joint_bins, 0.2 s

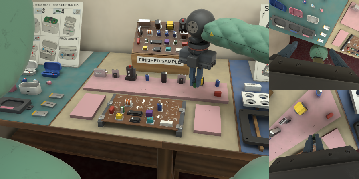R joints 90 56 -83 108 -89 96 -99, 750 -309 895, 1 0 -100, -49 -87 0, 11. L joints 93 54 -65 111 102 -115 60, 679 292 1086, 0 0 -100, 0 -100 0, 110. Torso joints 502. Camera -57 -213 1350, 85 12 -52, 12 -99 -4

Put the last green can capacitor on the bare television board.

127 128 128 137 128 128 199 0 127 128 128 128 128 129 128 255 130
